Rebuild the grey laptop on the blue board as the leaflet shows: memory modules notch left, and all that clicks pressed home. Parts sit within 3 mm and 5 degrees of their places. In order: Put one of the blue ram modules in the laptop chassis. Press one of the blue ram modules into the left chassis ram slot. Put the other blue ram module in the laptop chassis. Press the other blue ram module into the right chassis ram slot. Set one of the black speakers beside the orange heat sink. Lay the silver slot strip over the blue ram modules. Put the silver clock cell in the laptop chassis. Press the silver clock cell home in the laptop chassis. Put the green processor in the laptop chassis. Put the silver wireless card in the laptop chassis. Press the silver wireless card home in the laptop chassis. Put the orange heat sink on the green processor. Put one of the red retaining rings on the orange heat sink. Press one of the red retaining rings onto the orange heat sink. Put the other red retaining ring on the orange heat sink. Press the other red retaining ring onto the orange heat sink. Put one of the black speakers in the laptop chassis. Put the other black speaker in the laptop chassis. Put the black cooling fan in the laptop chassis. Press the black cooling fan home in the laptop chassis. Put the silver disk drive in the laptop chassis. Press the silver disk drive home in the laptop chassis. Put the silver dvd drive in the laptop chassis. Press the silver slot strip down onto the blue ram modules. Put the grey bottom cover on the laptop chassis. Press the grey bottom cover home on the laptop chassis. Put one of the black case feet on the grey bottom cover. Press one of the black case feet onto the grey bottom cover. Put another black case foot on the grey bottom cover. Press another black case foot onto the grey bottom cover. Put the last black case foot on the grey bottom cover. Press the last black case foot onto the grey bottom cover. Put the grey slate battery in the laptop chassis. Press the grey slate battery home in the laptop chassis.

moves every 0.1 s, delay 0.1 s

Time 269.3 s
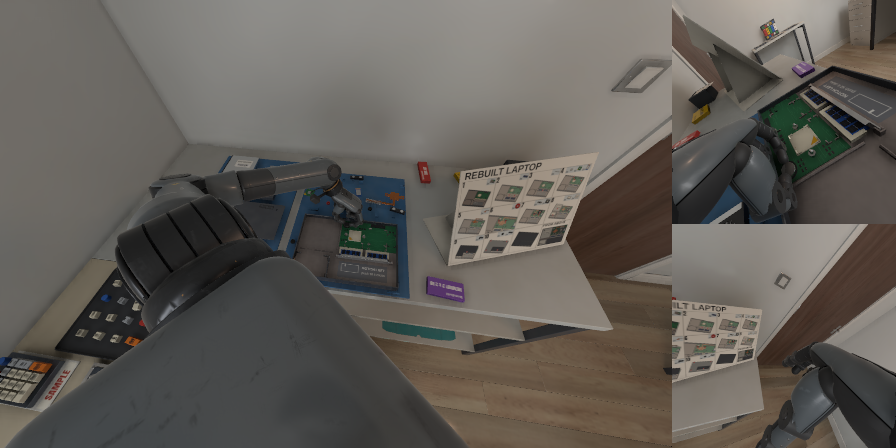C555 R634559276500600500573500568096t517487622i529606623m506607625r482607621e610546178 L504661362494599484401497514007t518471607i525441609m506456568r487459560e419584323 E548555

L499501500t499505501i500496500
Lt499505501
Lt499505501
hold
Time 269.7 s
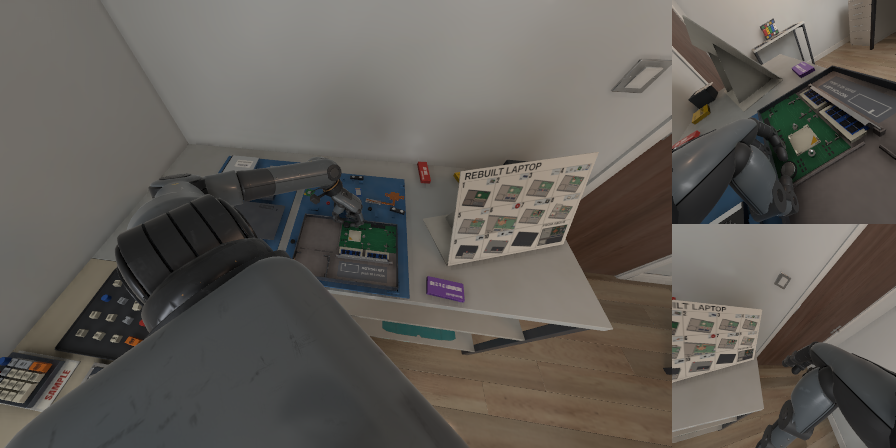C555 R634559276500600500573500568096t517487622i529606623m506607625r482607621e610546178 L504661362494599484401497514012t518474607i525437609m506456568r487459560e419584323 E548555

Lt500504501
hold
hold
L499498500
L499494500t499500501i500503500m500500507r500501506
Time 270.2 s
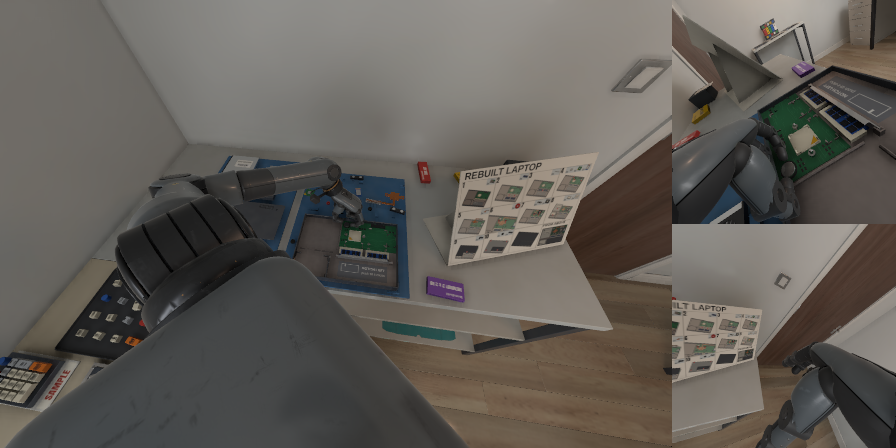C555 R634559276500600500573500568096t517487622i529606623m506607625r482607621e610546178 L504660362494599484401496514014t518477607i525437609m506456568r487459560e419584323 E548555

L500495500502500498500t499492500i499505500
L500498499505500498500t499488500e493494498
L499499498507499498500i500502500r500500502
L500499497509500497500t501496498i500507497m500500499r500500499
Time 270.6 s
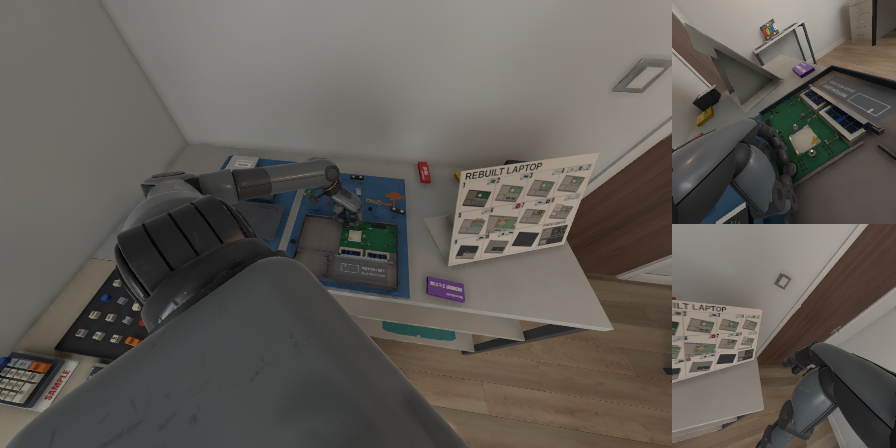C555 R634558276500600500573500568096t517487622i529606623m506607625r482607621e610546178 L504659362496599489401498514005t517470608i525441609m506456574r487460566e417582322 E548555

L500500498508500497500t501503500i500501500m500500501r500500501
L500501499506500498500t500501500
L499505499503500499500t499498500i500498501m500500501r500500501
L499509499t500495500
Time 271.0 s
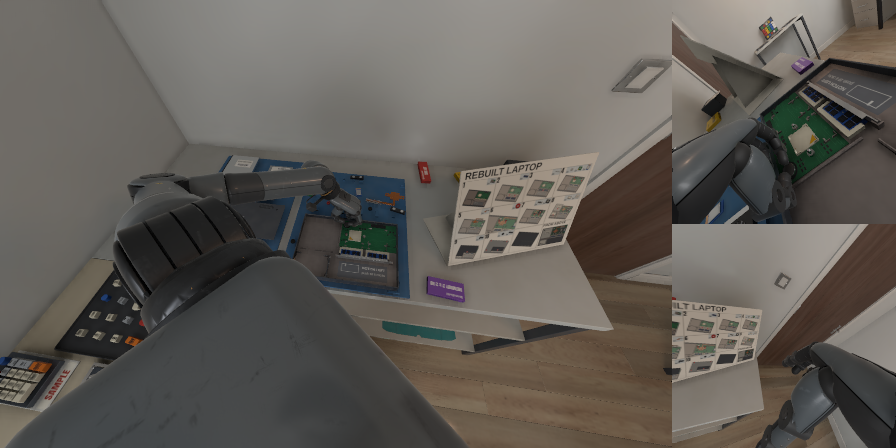C555 R634558276500600500573500568096t517487622i529606623m506607625r482607621e610546178 L504659362499600500401499513003t517469608i525443609m506456575r487460567e413581320 E548555

L500511500t501491497i499508496m500500498r500500499
L499514500t502488495i499513493m500500497r500500497
L498517501t502487494i499514492
L497519500t501490497i499508496m500500497r500500497
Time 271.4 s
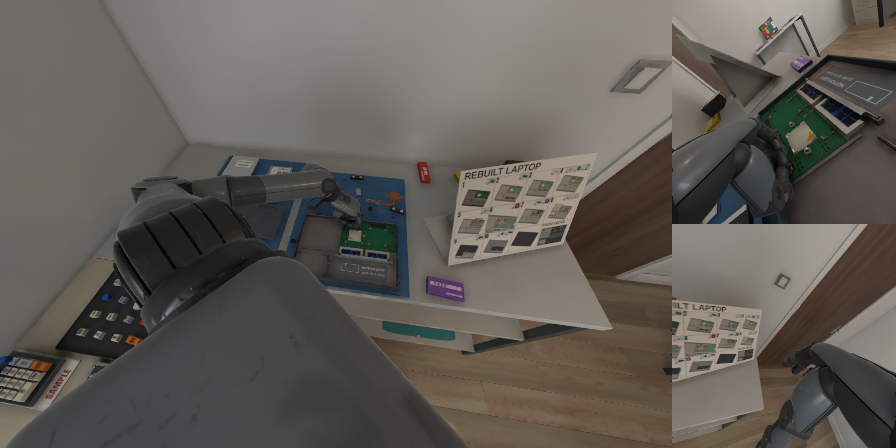C555 R634558276500600500573500568096t517487622i529606623m506607625r482607621e610546179 L504661363500600500401500513000t518461603i524450604m506456573r487460565e414583320 E548555

L498518500t501493499i500504499m500500497r500500497
Lt501495500i500503500m500500497r500500497
Lt501496501i500502501m500500497r500500497
Lm500500497r500500497
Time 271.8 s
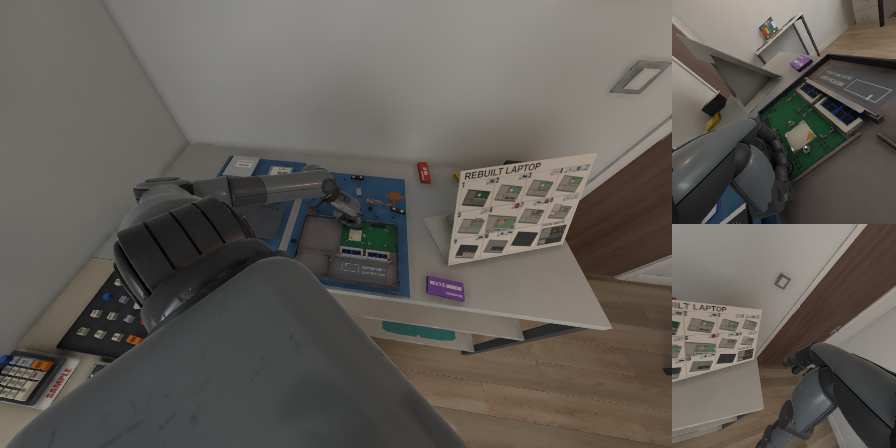C555 R634558276500600501573500568096t517487622i529606623m506607625r482607621e610546179 L505662363500600501401500513000t518462602i524450603m506456569r487460562e415583321 E548555

Lt500496502i500501502m500500497
Lt500497502m500500497r500499497
L498516500i500500502
L497508500t500499503i500498503m500500501r500500501
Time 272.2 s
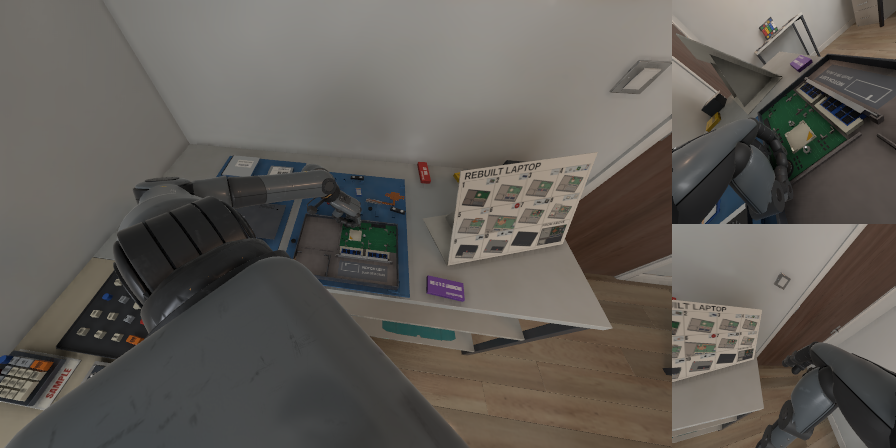C555 R634558276500600501573500568096t517487622i529606623m506607625r482607621e610546179 L505662363500600500401500513000t518462602i524450603m506456566r487459558e415583321 E548555

L497497500t499503505i500493505m500500506r500501506
L496483502499498500500t499506505i501490505m500501508r500501508
L494471506500494499500m500500507
L487476512500485500500t500509501i501490501m500500504r500500504
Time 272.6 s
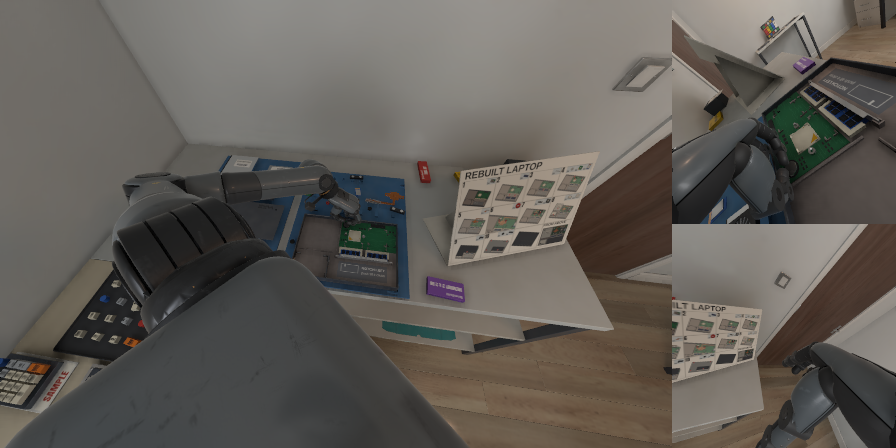C555 R634558276499600500573500568096t517487622i529606623m506607625r482607621e610546177 L503656362500600499401500511000t517465607i525443608m506457572r487460564e412580318 E547555

L479488521500476500500t500513500i501488500m500499502
L476496527500471499500t500514500i501485500
L476500529500470499500t500512501
L476501528500471500500t500506500
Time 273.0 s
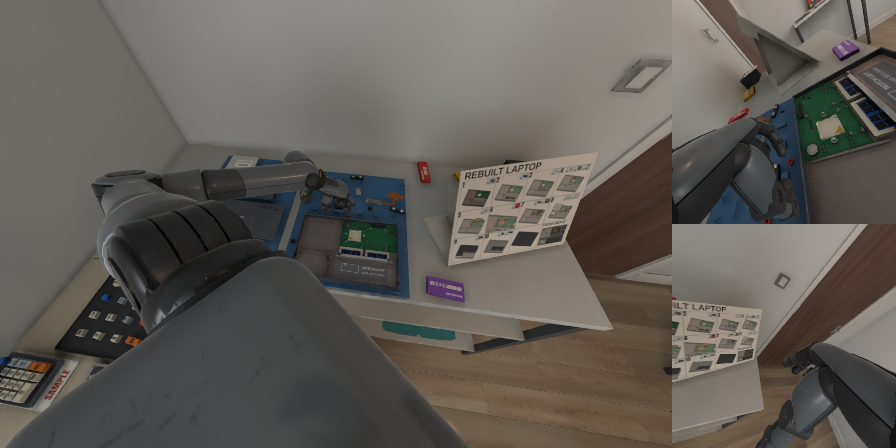C555 R634558276500600500573500568096t517487622i529606623m506607625r482607621e610546178 L494651372501600499403500474020t517478607i526428609m506456575r487460567e406575315 E548555

L476500528500471500500t500503500
L476500528501471500500
L476501527501471500500
L476501527500470500500
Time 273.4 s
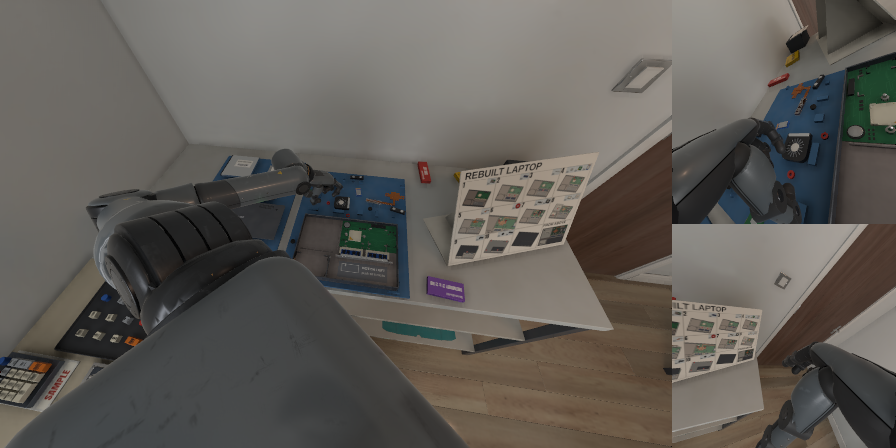C555 R634558276500600500573500568096t517487622i529606623m506607625r482607621e610546178 L483651385501600500424501435026t517483608i527424609m506456575r487460567e404580308 E548555

L476501528500470500500
L476501528501471500500
L476502528501471501500
L479509524500474501500
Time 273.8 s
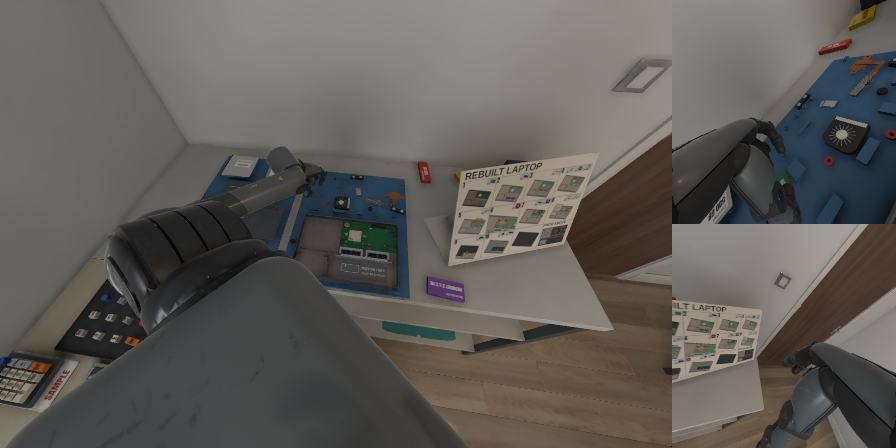C555 R634558276500600500573500568096t517487622i529606623m506607625r482607621e610546178 L472651397501600501460501409026t517483608i527424609m506456575r487460567e408591303 E548555

L484516519500479500500
L491518512501488500500
L497516505501496501500
L500510500500499501500
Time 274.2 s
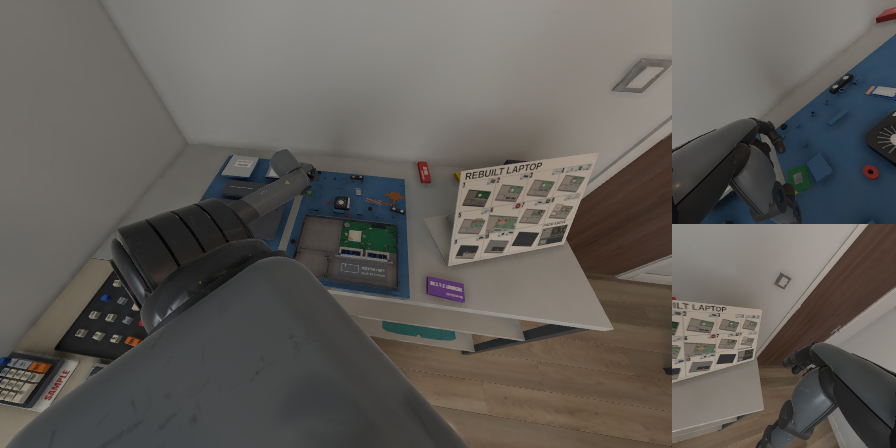C555 R634558276500600500573500568096t517487622i529606623m506607625r482607621e610546178 L466657404501600502484502401026t517483608i527424609m506456575r487460567e415599302 E548555

hold
hold
hold
hold
L500505499
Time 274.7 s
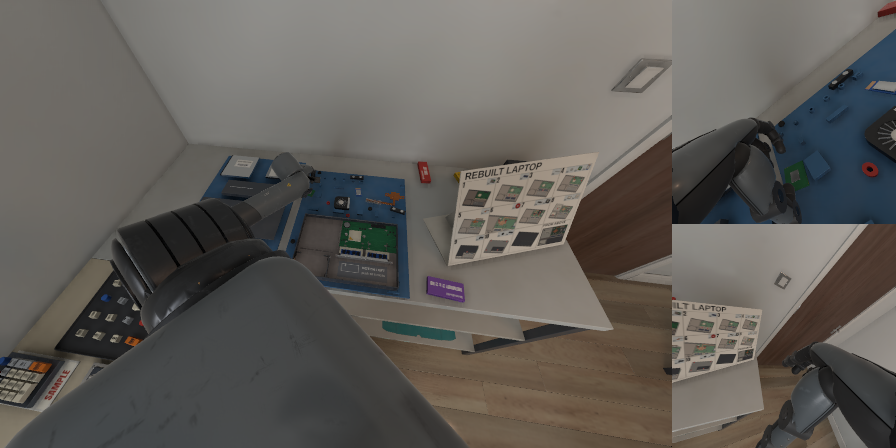C555 R634558276500600500573500568096t517487622i529606623m506607625r482607621e610546178 L466659403501600501485501401026t517483608i527424609m506456575r487460567e416600302 E548555

L500509498
L500511498
L501510499
L500509499
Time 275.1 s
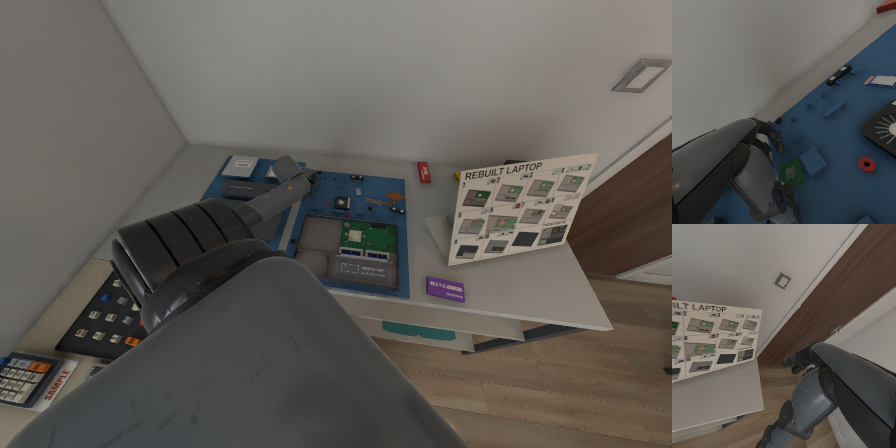C555 R634558276500600500573500568096t517487622i529606623m506607625r482607621e610546178 L466662403501600501485501401026t517483608i527424609m506456575r487460567e417601302 E548555

L500508500
L500505500
hold
hold
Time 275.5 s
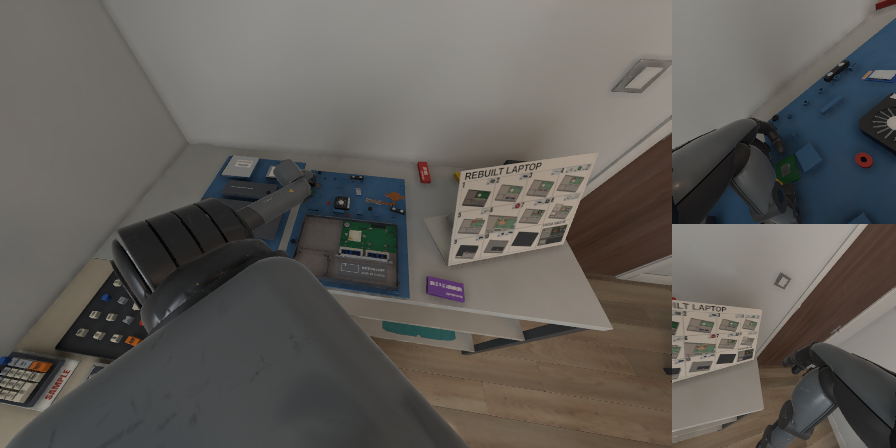C555 R634558276500600500573500568096t517487622i529606623m506607625r482607621e610546178 L467665403501600501485502401026t517483607i527424609m506456575r487460567e418602302 E548555

Lt500498501i500503500
Lt500496500i499505500
hold
Li499505500
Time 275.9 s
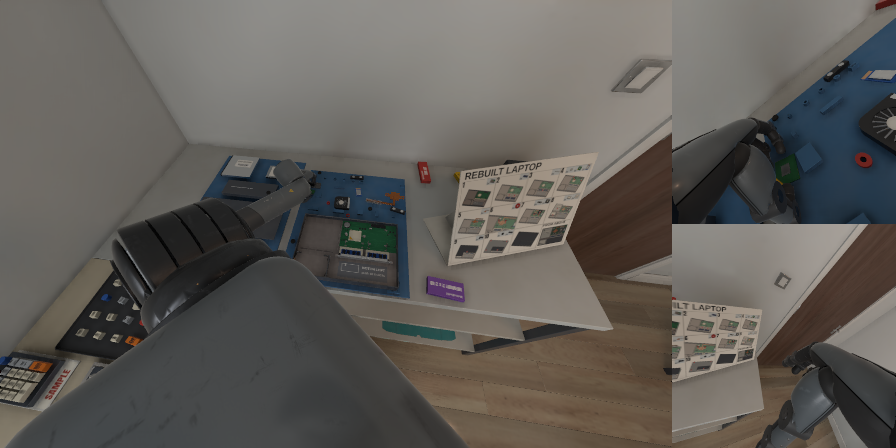C555 R634558276500600500573500568096t517487622i529606623m506607625r482607621e610546178 L467665403501600501485501401025t517482607i526426609m506456575r487460567e418602302 E548555

Lt501496501i500505500
hold
Lt501501501i500505500
Li499505501
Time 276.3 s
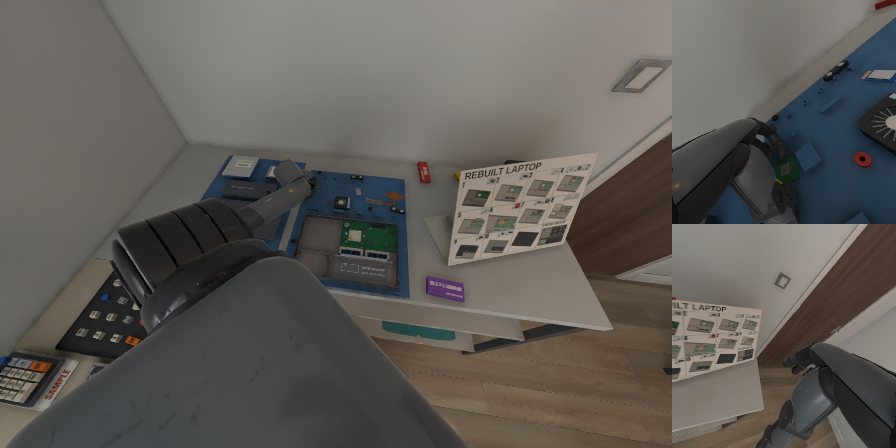C555 R634558276500600500573500568096t517487622i529606623m506607625r482607621e610546178 L467665403501600501485501401021t517481607i526432609m506456575r487460567e418602302 E548555

hold
Li499505500
Li499505500
Li499505499
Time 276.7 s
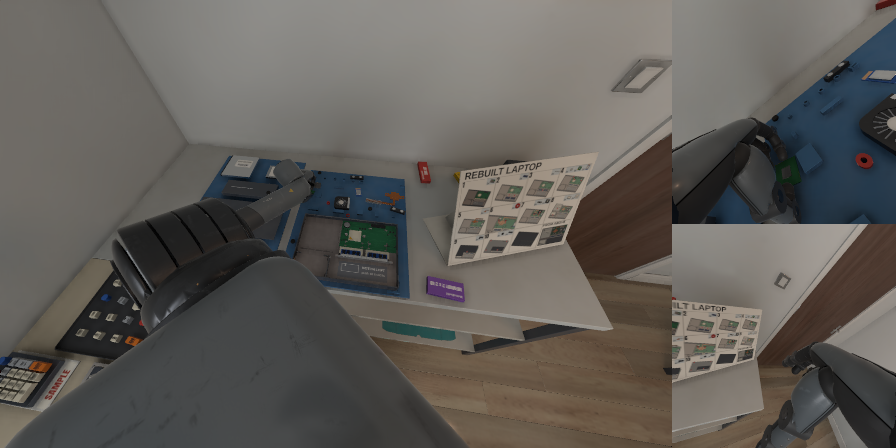C555 R634558276500600500573500568096t517487622i529606623m506607625r482607621e610546178 L467665403501600501484501401020t517482607i525437609m506456575r487460567e418602302 E548555

Lt501497500i500503498
L500505499500500501500t501494499i500505497m500500497r500500497
Lt501491499i500507496
Li499509496m500500497r500500497
Lt500494498m500500497r500500497
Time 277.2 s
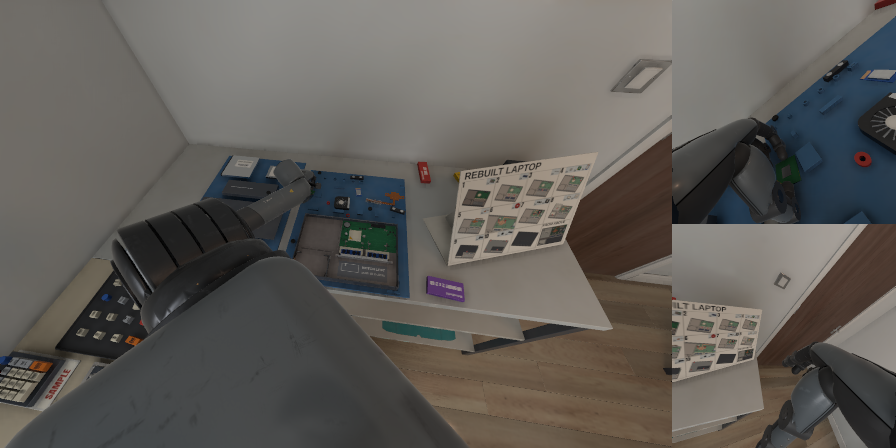C555 R634558276500600500573500568096t517487622i529606623m506607625r482607621e610546179 L467664403500600502484502401018t517480608i526435610m506456572r487460564e418602302 E548555

Lm500500497r500500497
hold
L499504502m500500497r500500497
L499497502
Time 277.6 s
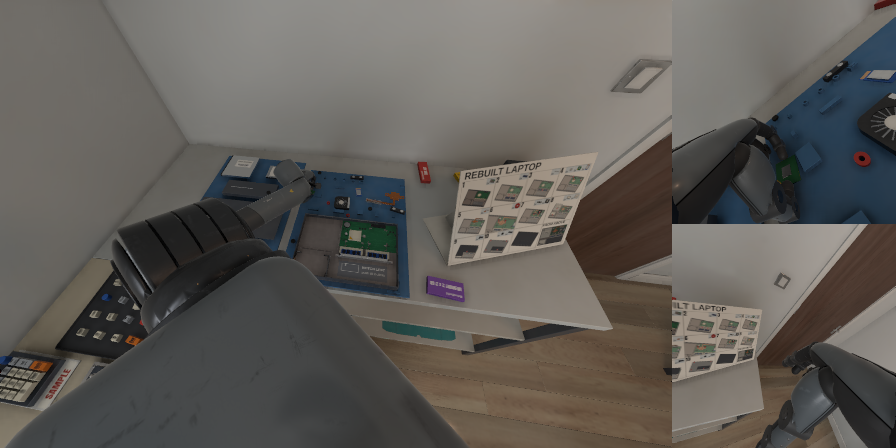C555 R634558276500600500573500568096t517487622i529606623m506607625r482607621e610546178 L467664403500600502484501401018t517479608i526435610m506456569r487460561e418602302 E548555

L501487500
L506477493500499500500m500500497r500499498
L513473482500498500500
L523482470501497500500
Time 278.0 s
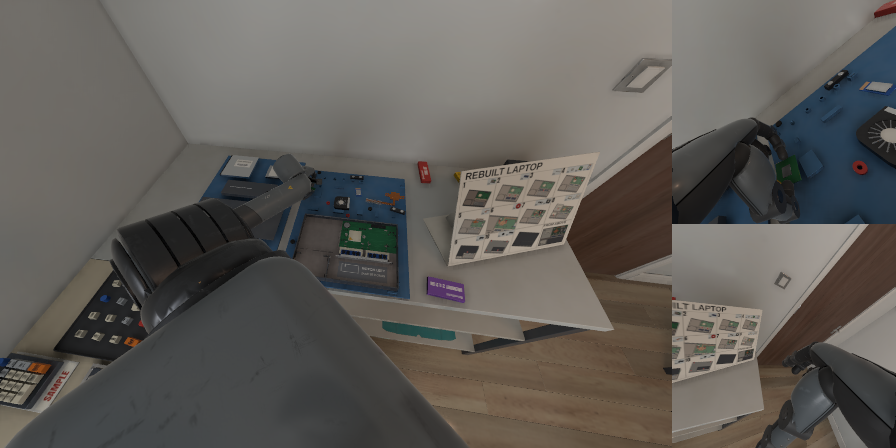C555 R634558276500600500573500568096t517487622i529606623m506607625r482607621e610546177 L468658400500600501485501401017t517479609i526435611m506456566r487459558e416601300 E548555

L531494460500496500500m500499498r500499499e503510482
L535500457500496500500e506512482
L535501457500496500500e510514482
L534501457499496500500t501496497r500499499e512515483
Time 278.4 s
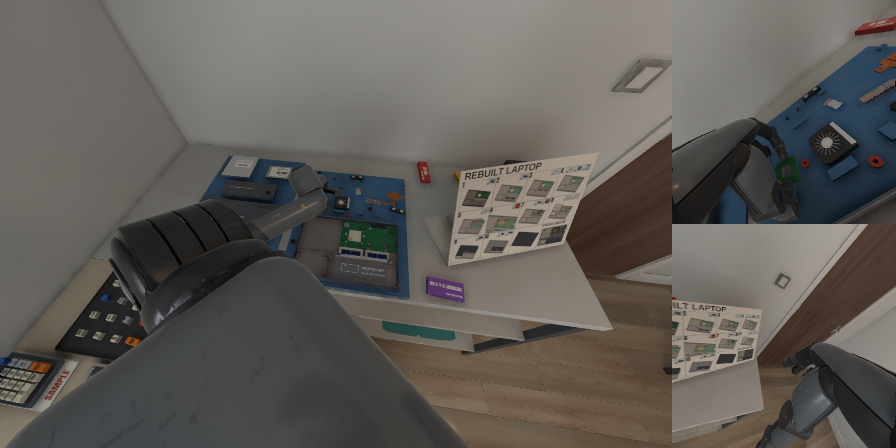C555 R634558276500600500573500568096t517487622i529606623m506607625r482607621e610546178 L482655383500600502491502400018t517479609i526435611m506455564r487458557e417605294 E548555

L535500457499496499500e514514485
L535500457500496499500e516514486
L534500458500496500500e518513487
L533500459499496500500e519512488
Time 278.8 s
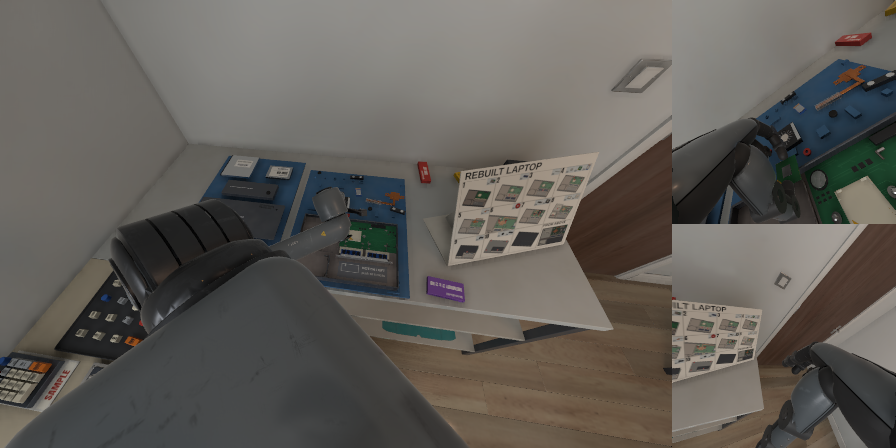C555 R634558276500600500573500568096t517487622i529606623m506607625r482607621e610546178 L497655364500600502498502400018t517479609i526435611m506455563r486457556e423611286 E548555

L530501463499496500500e518511490
L521505475
L511509486500499500500
L504507494
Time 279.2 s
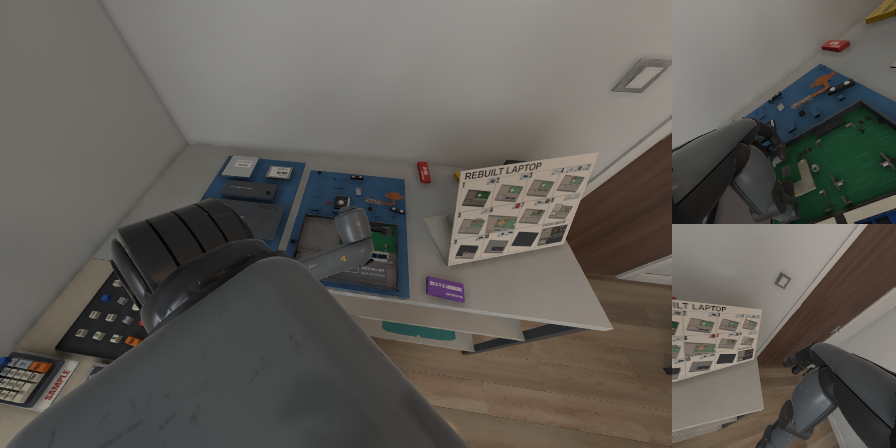C555 R634559276500600500573500568096t517487622i529606623m506607625r482607621e610546178 L508656351500600502503502400018t517479609i526435611m506455563r486457556e430616282 E548555

hold
L499501501499500500500
L500500501
hold
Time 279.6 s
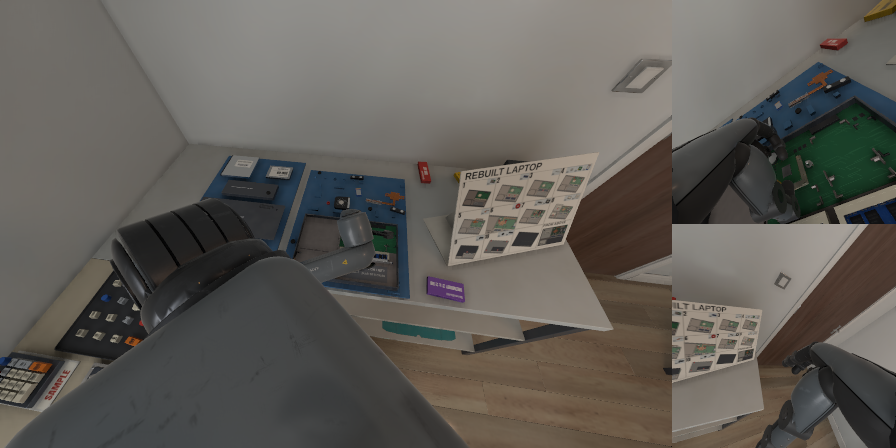C555 R634558276500600500573500568096t517487622i529606623m506607625r482607621e610546178 L509657350500600502503502400018t517479609i526435611m506455563r486457556e431616281 E548555

hold
hold
L500502501
L500505501500501501500
L500506501
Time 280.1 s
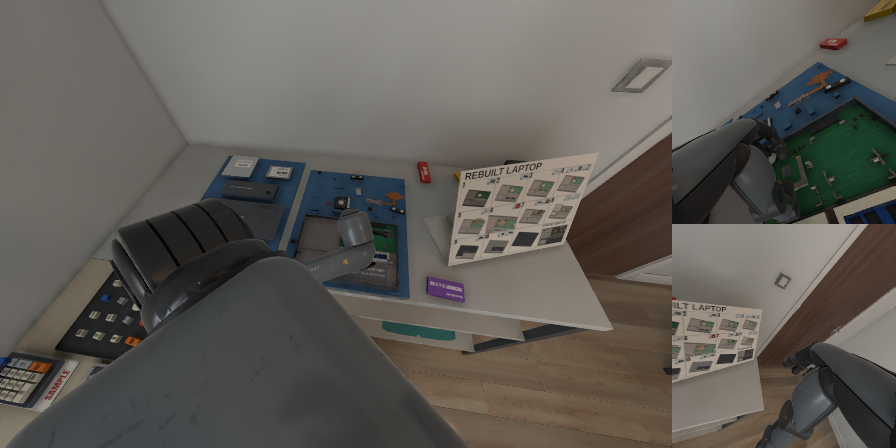C555 R634558276500600500573500568096t517487622i529606623m506607625r482607621e610546178 L509658350500600502503502400018t517479609i526435611m506455563r486457556e431616281 E548555

L500506501
L500505500
L500504500
hold
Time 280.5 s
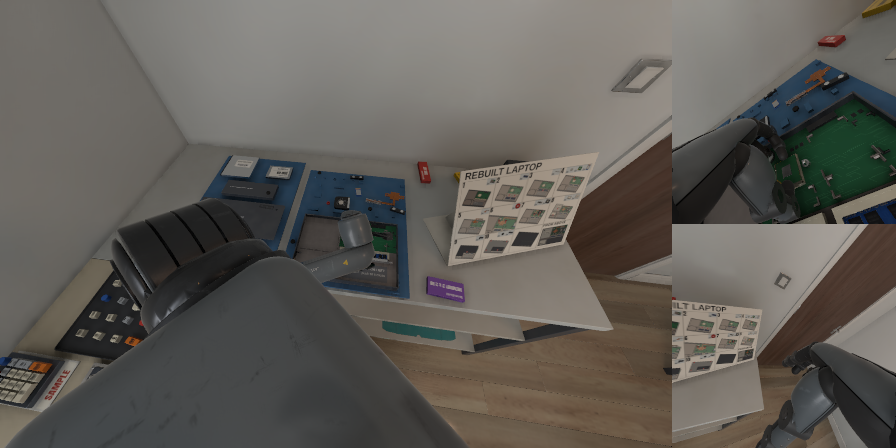C555 R634558276500600500573500568096t517487622i529606623m506607625r482607621e610546178 L509660350499600502502502400018t517479609i526435611m506455563r486457556e431616281 E548555

Lt500497498i499508496
L500503499t500499499i500503499
L500503498t500501500i500499500
L500503498t500502500i500499500
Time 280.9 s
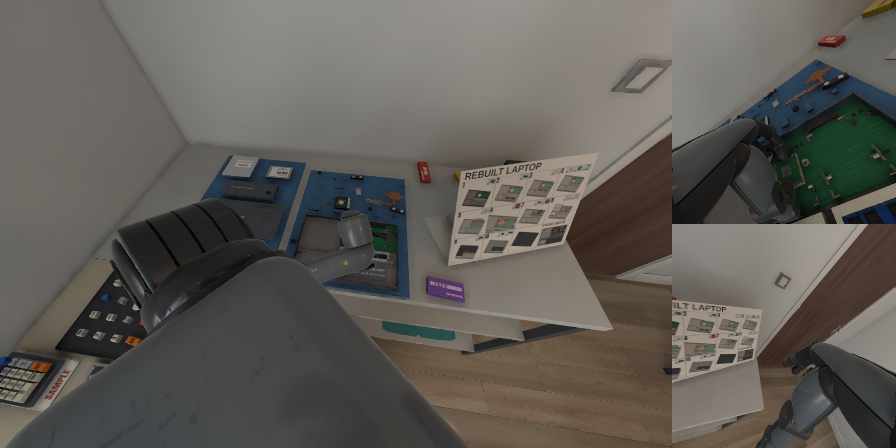C555 R634558276500600500573500568096t517487622i529606623m506607625r482607621e610546178 L509660351499600502502502400018t517479609i526434610m506455563r486457556e431616281 E548555

Lt500503500i500498500
Lt500504500i500497500
Lt500506500i501493500m500501502r500501502
Li501491499m500501505r500501505
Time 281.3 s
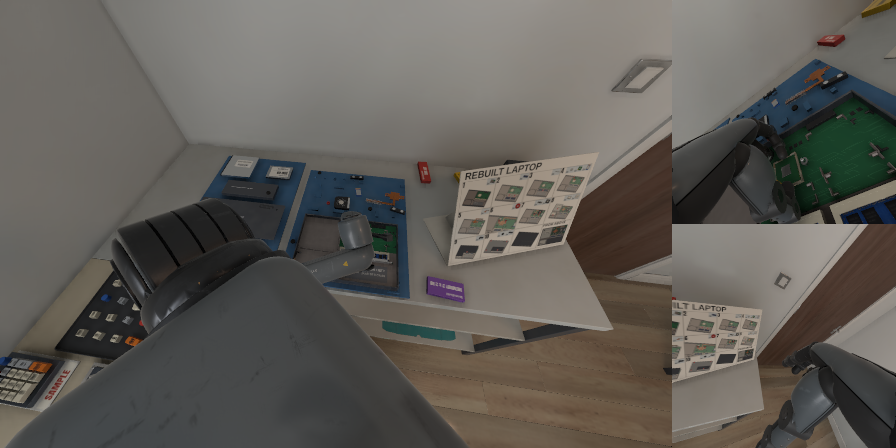C555 R634558276500600500573500568096t517487622i529606623m506607625r482607621e610546178 L509661350499600502502502400021t517481608i526433610m506455563r486457556e431616281 E548555

L499501500t500502500i501492499m500500506r500501505
Lt500498500i500497499m500500506r500501505
Lt500497500i500501500m500500506r500501505
Lt500497499i500503500m500501505r500501505
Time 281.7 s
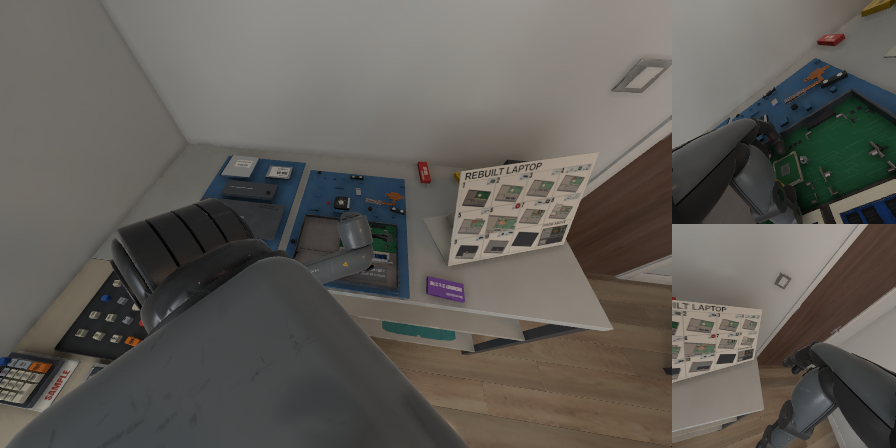C555 R634558276500600500573500568096t517487622i529606623m506607625r482607621e610546178 L509661350499600501502501400028t517484608i527425609m506455569r487459562e431616281 E548555

hold
Lm500500502
hold
L500494500
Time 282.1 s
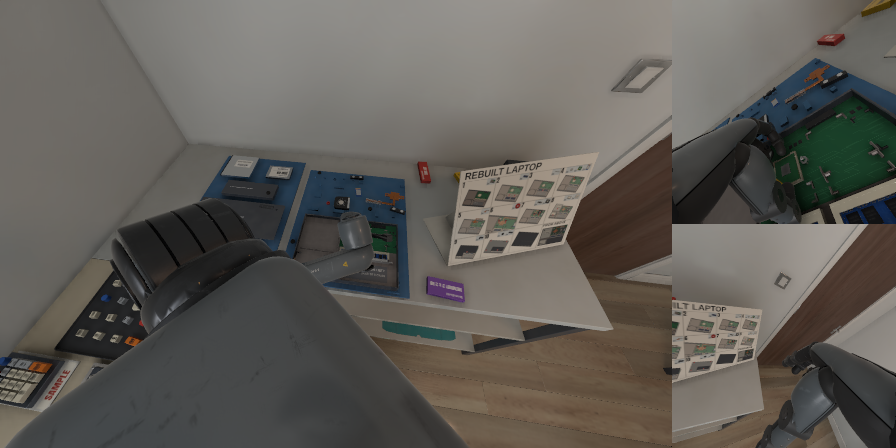C555 R634558276500600500573500568096t517487622i529606623m506607625r482607621e610546178 L509661350499600502502502400024t517482607i526427609m506456575r487460566e431616281 E548555

L500484500t500502501i500498500
L501480511500499500500t500505502i501495500
L503481528500497500500t500504501
L505487543499495501500t500502500e520503529
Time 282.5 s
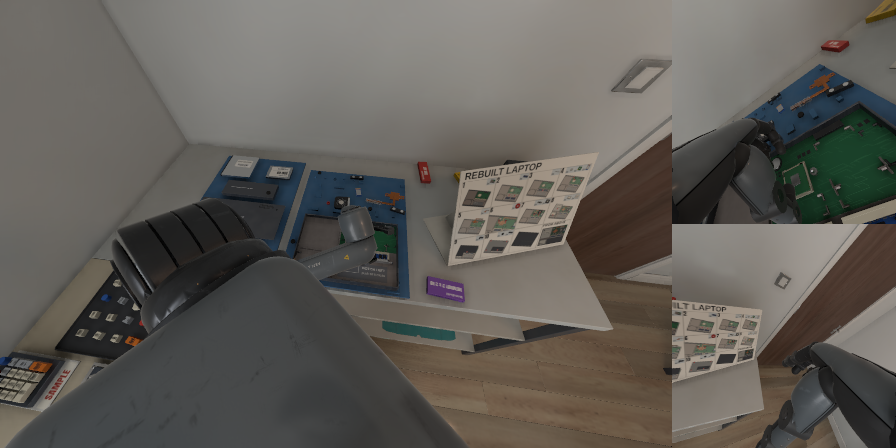C555 R634558276500600500573500568096t517487622i529606623m506607625r482607621e610546178 L509654354499600502503502400028t517484608i527424609m506456575r487460566e432617283 E548555

L507494552500495500500e524501534
L507499556500495500500e525499534
L506500556500494500500e526496534
L506499556501494500500
